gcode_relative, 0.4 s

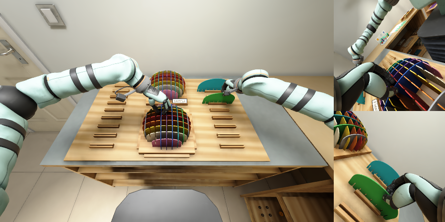R 590 -292 938, 12 0 -99, 99 -1 12, 0, tips 15 36 102, 18 45 102, 5 46 101. L 438 24 989, -5 -9 -100, 18 98 -10, 10, tips 13 -27 104, 18 -49 104, 4 -52 105. Base. Head 0 45. Camera 137 -1 1369, 62 0 -78, 0 -100 0

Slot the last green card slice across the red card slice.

T1 G91 G1 X-0.3 Y-0.5 Z41.3
T2 G91 G1 X0.9 Y5.4 Z34.6 A0.0 B0.1 C3.0 S10.9
T2 M100 (index) 0.0 -2.1 0.9
